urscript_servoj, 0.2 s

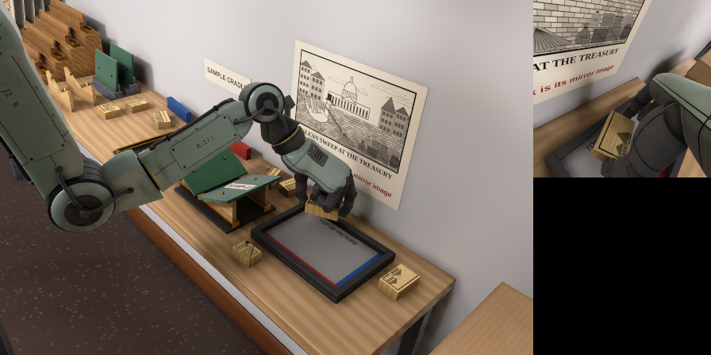R joints 44 9 106 -22 -83 51, 436 -425 77, 18 -2 -98, -9 -100 0, 43, tips 19 14 149, 20 98 150, 8 54 75, -13 52 68. Torso joints 612. Base. Camera -346 -540 646, 80 25 -55, 32 -95 5
servoj([0.7682, 0.1575, 1.8455, -0.3925, -1.4551, 0.8902])
rq_move(161)
set_thumb([0.019, 0.014, 0.149])
set_index([0.020, 0.098, 0.150])
set_middle([0.008, 0.054, 0.075])
set_ring([-0.013, 0.052, 0.068])
set_torso([0.612])
set_base([0.000, 0.000, 0.0000])

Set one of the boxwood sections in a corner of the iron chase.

servoj([0.6848, 0.2254, 1.7566, -0.5572, -1.5887, 1.1939])
rq_move(194)
set_thumb([0.020, 0.025, 0.148])
set_index([0.020, 0.087, 0.149])
set_ring([-0.013, 0.051, 0.068])
set_base([0.000, 0.000, 0.0002])
